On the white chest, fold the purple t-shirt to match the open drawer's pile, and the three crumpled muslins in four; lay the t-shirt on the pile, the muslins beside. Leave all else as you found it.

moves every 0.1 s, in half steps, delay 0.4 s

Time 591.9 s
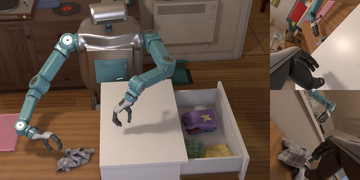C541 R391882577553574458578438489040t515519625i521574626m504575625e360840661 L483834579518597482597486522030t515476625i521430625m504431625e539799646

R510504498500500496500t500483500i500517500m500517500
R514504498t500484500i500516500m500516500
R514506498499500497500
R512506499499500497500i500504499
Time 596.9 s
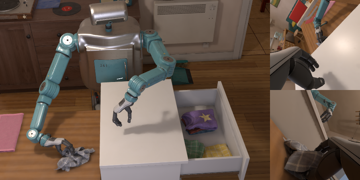C541 R407891575561566456570429489041t516520624i521574625m504578625e374845656 L483834579518597482597486522030t515476625i521430625m504431625e539799646

R498488499500502496500m500499500
R497488501498502495500
R496488500t500499500
R496488500499502497500
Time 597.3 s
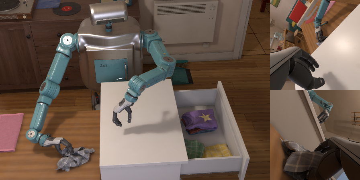C541 R406890575563563454566426489039t515520624i521573625m504575625e374845656 L483834579518597482597486522030t515476625i521430625m504431625e539799646

R496486500t500497500i500505500m500503500
R495488502t500494500i500507500m500506500
R494488499
R496492498
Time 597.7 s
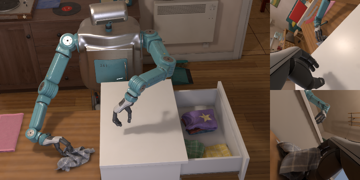C541 R406887575564561453563424488039t515519624i521573625m504575625e372847659 L483834579518597483597486522030t515476625i521430625m504431625e539799646

R498496499
hold
hold
hold
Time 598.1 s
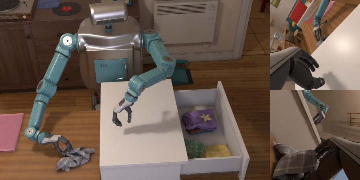C541 R405885575564560453563423488050t515514624i521579625m504580625e369847661 L483834579518597482597486522030t515476625i521430625m504431625e539799646

R502498505502498501500
R502494510503496499500
R502490514503494499500
R503486517503494499500
R503488519504492500500
R501490518505492498500
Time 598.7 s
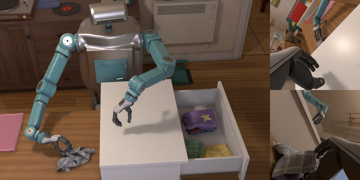C541 R405884576564561453563423488052t515513624i521580625m504581625e368847662 L483834579518597483597486522030t515476625i521430625m504431625e539799646

R502494514505492498500
R501494512504492500500
R501494512504492500500
R501496512504492500500
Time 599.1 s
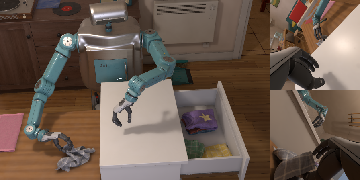C541 R405882579567561458564424489052t515513624i521580625m504581625e365848664 L483834579518597482597486522030t515476625i521430625m504431625e539799646

R501498513504492500500
R500498515504492500500
R500498520
R499500522
